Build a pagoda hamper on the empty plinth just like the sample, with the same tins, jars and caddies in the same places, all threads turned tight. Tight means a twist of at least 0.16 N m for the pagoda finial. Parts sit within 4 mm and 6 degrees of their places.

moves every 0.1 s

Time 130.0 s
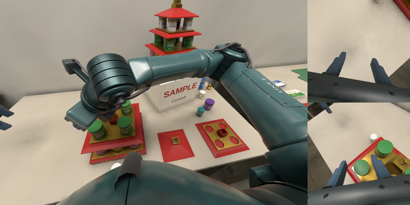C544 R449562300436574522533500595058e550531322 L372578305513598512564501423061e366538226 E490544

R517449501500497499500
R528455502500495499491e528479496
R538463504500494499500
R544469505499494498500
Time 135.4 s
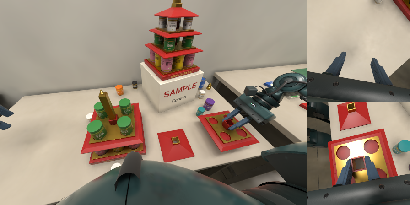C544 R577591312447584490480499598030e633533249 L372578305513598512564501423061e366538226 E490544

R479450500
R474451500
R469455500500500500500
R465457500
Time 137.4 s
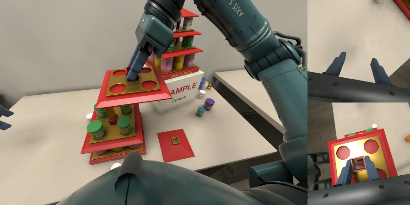C544 R482536313446584491481499598030e575529320 L372578305513598512564501423061e366538226 E490544

R450500501
R455502501
R464505501500501501500
R474508501
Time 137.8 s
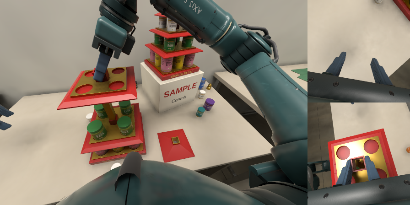C544 R463537313446584491482499598030e558526322 L372578305513598512564501423061e366538226 E490544

R487514501
R496520501
R500518501
R501513501
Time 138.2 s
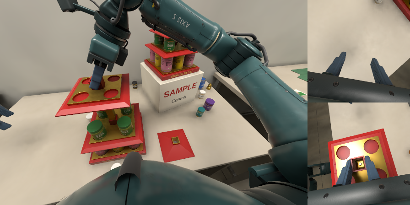C544 R459544313446583491482499598030e557530322 L372578305513598512564501423061e366538226 E490544

R501506500
hold
hold
R500501500
R500503500
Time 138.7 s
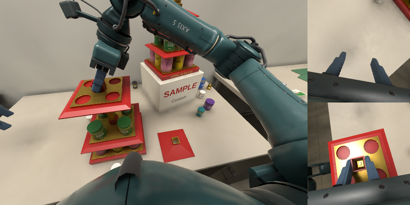C544 R459546313446583491482499598030e557531323 L372578305513598512564501423061e366538226 E490544

R500506500
R500508500
R500511500
R500515500
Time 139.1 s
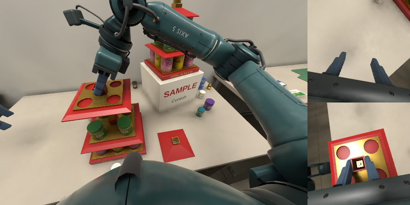C544 R459549313446584491482499598030e558533323 L372578305513598512564501423061e366538226 E490544

R500522500
R500527500
R501529500
R501529500
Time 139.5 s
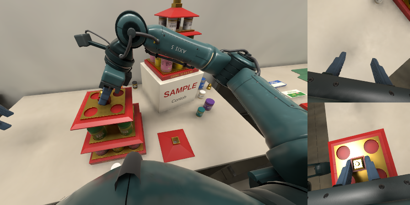C544 R459560313446584491482499598030e560539323 L372578305513598512564501423061e366538226 E490544

R500525500
R500520500
R500514500
R500509500
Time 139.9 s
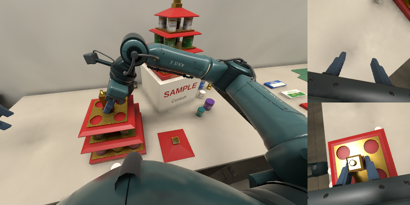C544 R459569313446583491482499598030e561544323 L372578305513598512564501423061e366538226 E490544

hold
hold
hold
R500501500500500500510 L505495503500503500500
R500499500 L512492507500506500494
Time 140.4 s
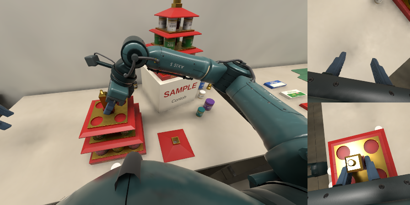C544 R459570313446583491482500598031e561545323 L372577305513598511563501422061e366538226 E490544

R500490500 L524494514500509499500
R500479500 L534501519501511499500
R500468500 L541508523501512499500
R500461500 L544513525500512499500e504495529
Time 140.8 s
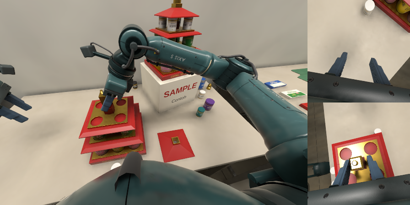C544 R459562313446583491482499598040e560540323 L385577313516598510550501414055e366537235 E490544

R500463500 L544516525500511499500e506494532
R501468500 L544518524501511499500
R505476501500502500500 L543521524501511499500
R512482501500504499520 L542523523500511499500
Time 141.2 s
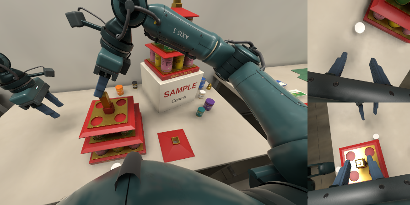C544 R460548313446583491483499599040e559533323 L404585323519598507535500406055e370536249 E490544

R526489503500507499500 L538524521500510500500
R539493503500508499500 L533524519501510500500
R548497504500509499500 L526524515501509499500
R552500504500509499500 L518522510500507499500
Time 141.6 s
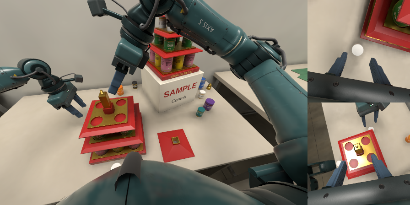C544 R474545315446584497494499600060e571531321 L418595331520598505522500402055e374538262 E490544

R553503504500509499500 L509517505500504499500
R554505503500508499500 L503512501501502500500
R553506503500508499500e550505477 L500506500
R554507504500508499500 L500502500500500500500
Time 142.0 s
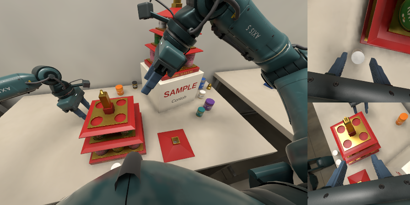C544 R497546316447584504507499600060e593534314 L420601332521598504517501402055e376540264 E490544

R553509504499508498500
R553510504499508498500
R552511504500508499500
R552512504500508499500
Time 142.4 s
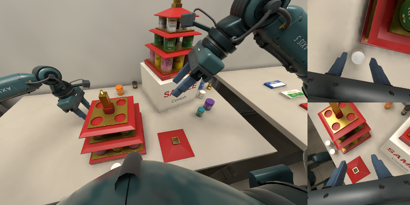C544 R520550318449585511519499598060e613539299 L420600332521598504518500402055e376540264 E490544

R549514503499508499500
R544514503499508499500
R535514503499507499500
R527514502500506498500
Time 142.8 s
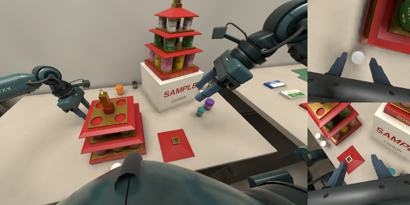C544 R538556319451586515530500595060e626541280 L420600333521598504518500402055e376540264 E490544

R516512501500505499500
R509510501
R503506501
R501502500500501499500
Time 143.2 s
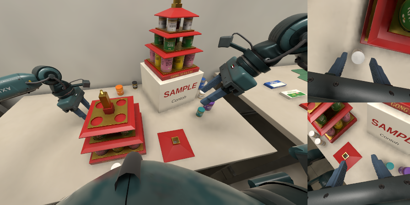C544 R543560319452586518534500594060e629541273 L420600332521598504518500402055e376540264 E490544

R500500500
R500499500500500500500
hold
R500500500
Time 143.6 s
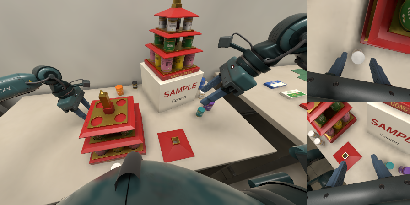C544 R543560319453586518535500594060e629541274 L420600332521598504518500402055e376540264 E490544

L500501500
L500507500
L500513500
L500518500
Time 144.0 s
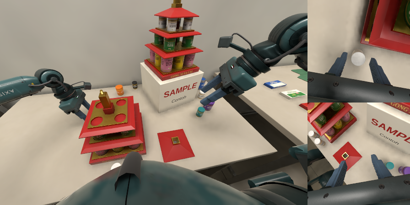C544 R543560319453586518535500594060e629541274 L420604333521598504518500402055e376541264 E490544

L500520500e501504502
L500518499
L500513500500500500469
L500508500
